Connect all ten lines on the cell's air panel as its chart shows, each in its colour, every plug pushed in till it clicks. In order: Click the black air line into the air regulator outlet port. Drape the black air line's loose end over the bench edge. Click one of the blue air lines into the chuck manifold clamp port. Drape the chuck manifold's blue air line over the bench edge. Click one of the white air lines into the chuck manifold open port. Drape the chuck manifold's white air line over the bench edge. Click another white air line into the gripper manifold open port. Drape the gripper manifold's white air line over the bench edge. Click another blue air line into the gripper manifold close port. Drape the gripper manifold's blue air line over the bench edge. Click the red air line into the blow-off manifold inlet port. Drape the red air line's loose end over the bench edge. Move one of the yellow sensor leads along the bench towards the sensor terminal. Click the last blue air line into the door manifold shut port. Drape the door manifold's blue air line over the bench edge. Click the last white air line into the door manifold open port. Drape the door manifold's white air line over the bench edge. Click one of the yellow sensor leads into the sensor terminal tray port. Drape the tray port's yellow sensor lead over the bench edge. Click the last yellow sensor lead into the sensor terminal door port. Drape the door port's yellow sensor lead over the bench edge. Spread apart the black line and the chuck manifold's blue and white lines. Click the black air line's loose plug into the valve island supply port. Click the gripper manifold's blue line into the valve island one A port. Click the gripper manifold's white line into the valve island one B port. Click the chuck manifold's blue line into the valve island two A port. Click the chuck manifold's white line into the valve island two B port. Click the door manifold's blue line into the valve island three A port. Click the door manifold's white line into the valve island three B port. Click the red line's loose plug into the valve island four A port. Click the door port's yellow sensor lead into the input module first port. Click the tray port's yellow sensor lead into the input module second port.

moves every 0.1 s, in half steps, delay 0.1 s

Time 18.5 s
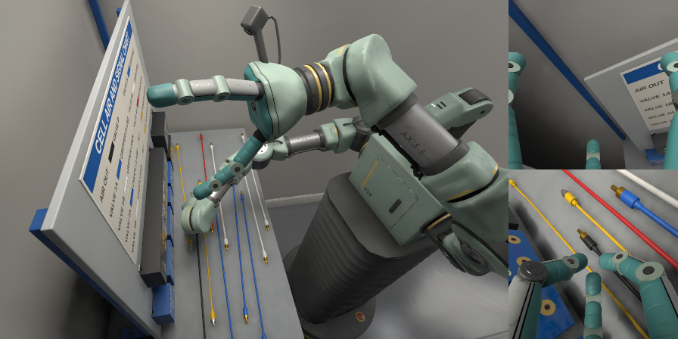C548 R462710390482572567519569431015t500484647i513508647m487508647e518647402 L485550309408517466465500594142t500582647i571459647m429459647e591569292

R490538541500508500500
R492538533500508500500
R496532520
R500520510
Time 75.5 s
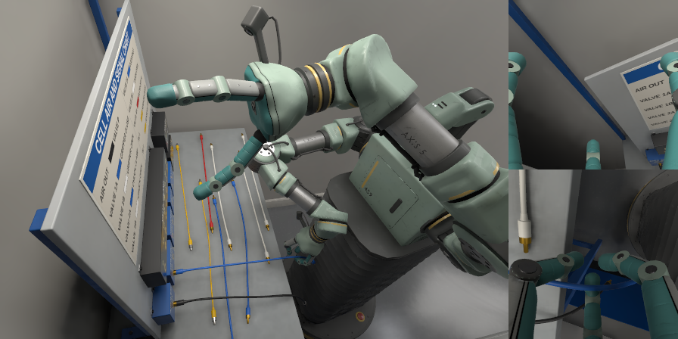C548 R555716348475597500596525487038t500472647i523513646m476513646e520643394 L485550309408517466465500594142t500582647i571459647m429459647e591569292

R503528496486500497500m488508499
R503528496484500497500
R505528497484500497500m501500500
R503528496486500499500m507495501
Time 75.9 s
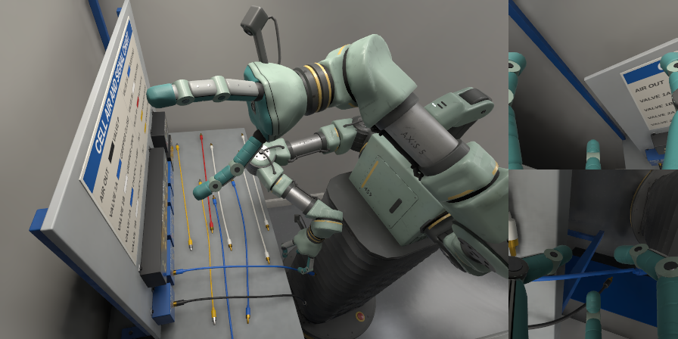C548 R555722347477597492596522484059t500466647i529517646m461523645e519651399 L485550309408518466465500594142t500582647i571459647m429459647e591569292

R503526496486500499500m509494501
R503514496488500498500m507496501
R503494496488500498500m504498501
R503454496
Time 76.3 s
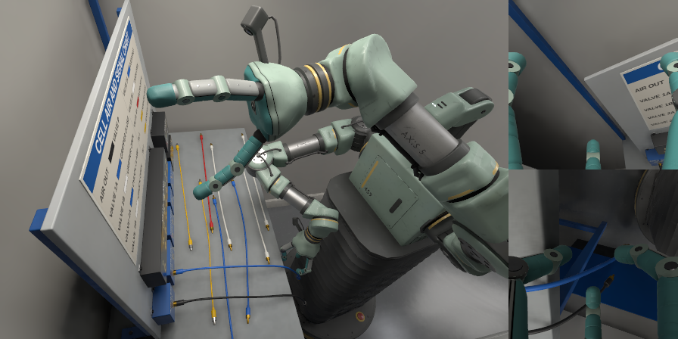C548 R556726346478596485597519483053t500466647i529517646m469518646e519657403 L484550309408517466465500594142t500582647i571459647m429459647e591569292

R502420498494500499500
R502392498e488408498
R502382500e492394499
R502378500e498390500
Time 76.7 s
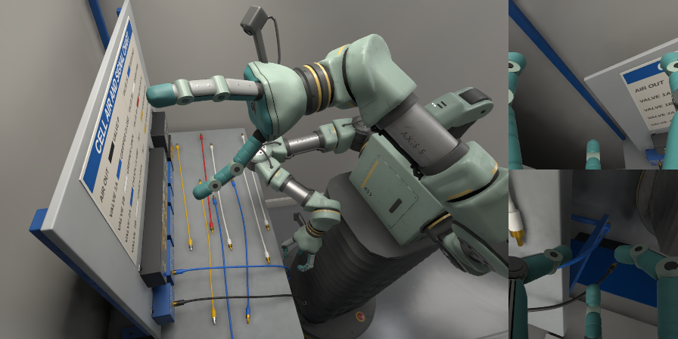C548 R556712346479596481597518482052t500466647i529517646m471517647e517643403 L484550309408517466465500594142t500582647i571459647m429459647e591569292

R502384500
R504406501
R502432500
R502462500
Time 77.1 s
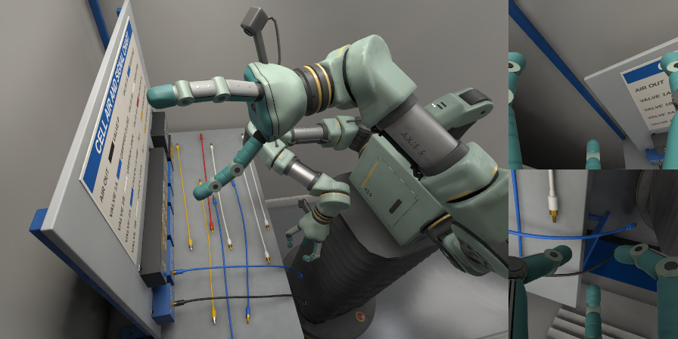C548 R556694346479596481597518482052t500466647i529517646m471517647e518626403 L485550309408517466465500594142t500582647i571459647m429459647e591570292

R502482500
hold
hold
hold
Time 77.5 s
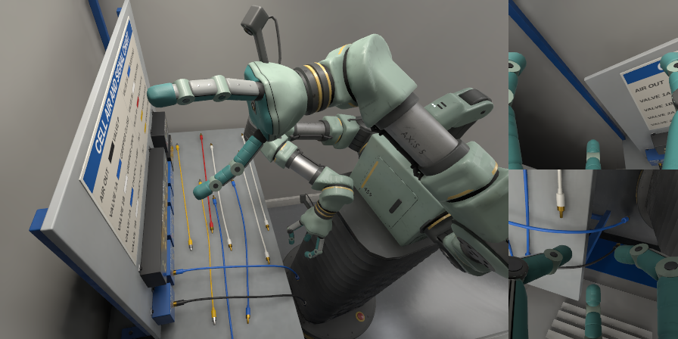C548 R556691346479596482597518482052t500466647i529517646m471517647e518624404 L484550309408517466465500594142t500582647i571459647m429459647e591570292

hold
hold
R502500500
hold
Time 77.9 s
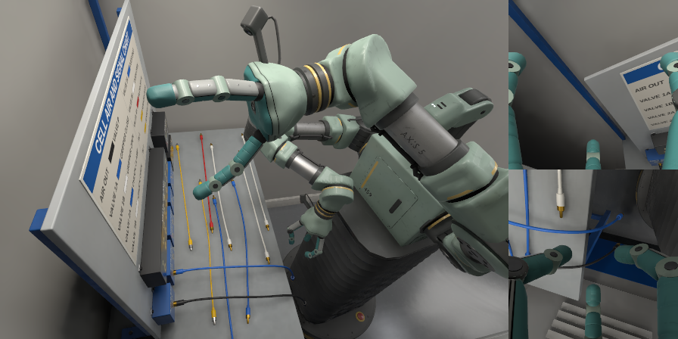C548 R556691346479596481597518482052t500466647i529517646m471517647e518624404 L484550309408517466465500594142t500582647i571459647m429459647e591570292

hold
hold
hold
hold
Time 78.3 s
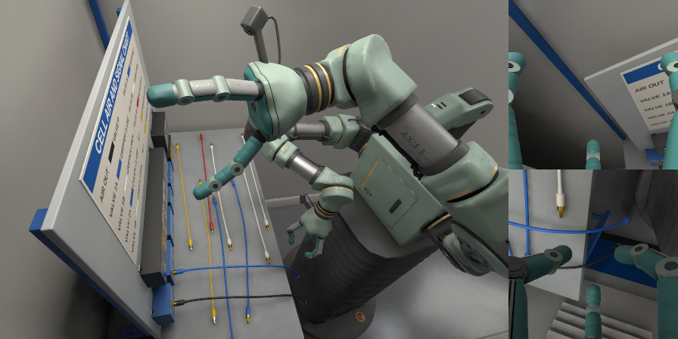C548 R556691346479596481597518482052t500466647i529517646m471517647e518624403 L484550309408517466465500594142t500582647i571459647m429459647e591570292

hold
hold
B498498491
B495495475
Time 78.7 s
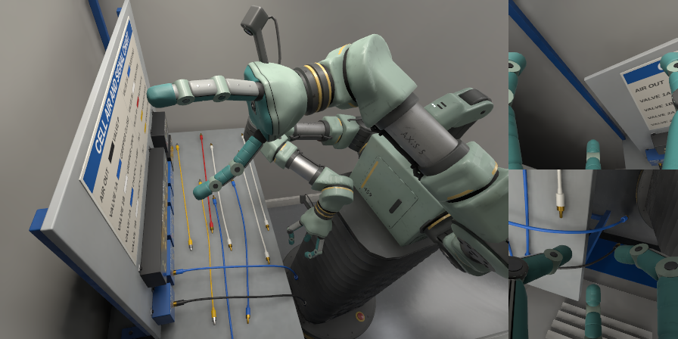C548 R556691346479596482597518482052t500466647i529517646m471517647e518624405 L484550309408517466465500594142t500582647i571459647m429459647e590570293

B491492458
B489490451
B489491455
B493494470
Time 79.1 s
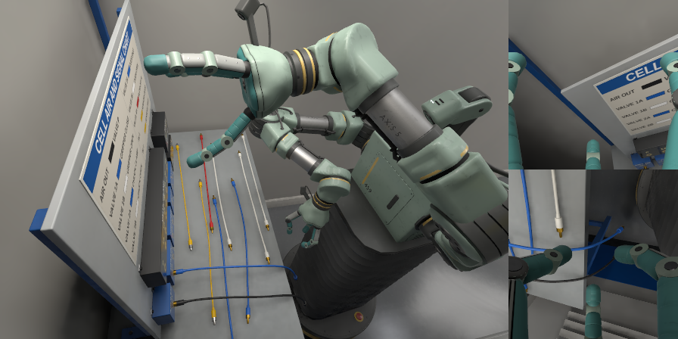C548 R555691359477596484594518471052t500466647i529517646m471517647e525624423 L480550332404517477476500597142t500582647i571459647m429459647e583570304

hold
hold
hold
hold
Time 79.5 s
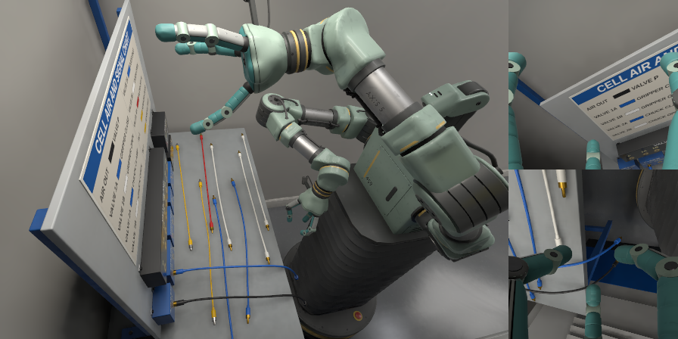C548 R555691363476596485593518468052t500466647i529517646m471517647e527624426 L479550338404518480479500598142t500582647i571459647m429459647e581570305

hold
hold
hold
hold
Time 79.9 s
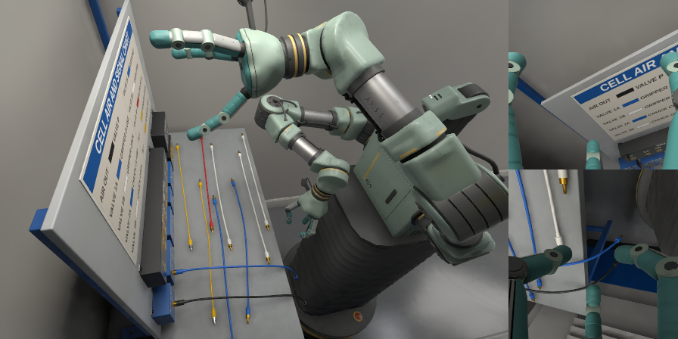C548 R555691364476596485593518468052t500466647i529517646m471517647e527624426 L480550339404517480480500598142t500582647i571459647m429459647e582570305

hold
R496498508502504500500t500503500i498499500m503498500 L502498496
R489498520502508498500t500512500i490494500m510494500
R476498543504514496500t500512500m511494500 L506496502
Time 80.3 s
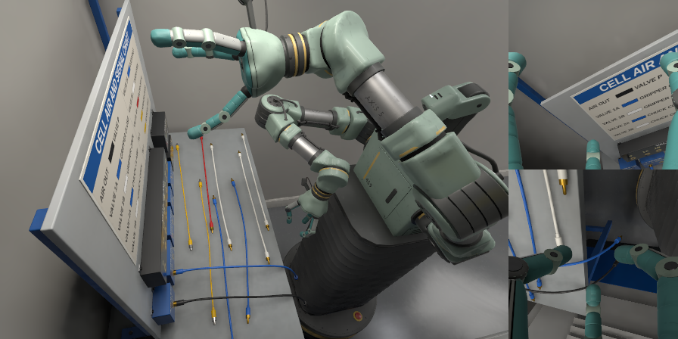C548 R555691364476596486593518467049t500468647i528517646m472516647e527623427 L479550338404518480480500598142t500582647i571459647m429459647e582570305

R462500563506520494500t500512500i490494500m511494500
R447500584510528494500t500502500i495497500m502499499
R437500598512532492500t500510496i487493495m513492494e508502610
R430500606512536492500t500503500i498499500m503498500e516504615
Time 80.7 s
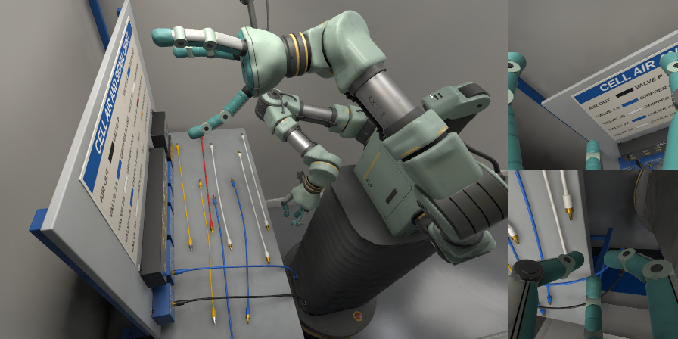C548 R548691375478597492588516456025t500480646i518510646m482510646e527623442 L480550338404517480480500598142t500582647i571459647m429459647e582570305

R428502610514536490500t500503501i498499501m502499501e520510617
R432502612514536492500t500505498i493496497m506496497
R436500612516534495500t500521488i474485482m525485482
R446500614518530499500t500504499i495497498m505497498
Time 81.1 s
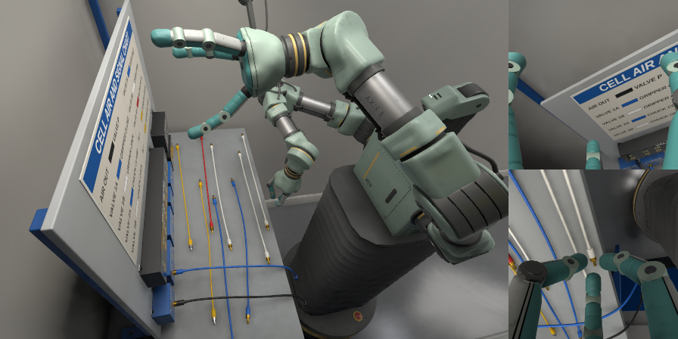C548 R535692395483598504578516439006t500488644i509506644m491505643e531623462 L479550338404517480480500598142t500582647i571459647m429459647e582570305

R454500616520526503500t500508497i490494494m511494494
R462498621522524505500t500493504i508505505m493505505
R466498623524520507500m492505504
R470498623526518509500
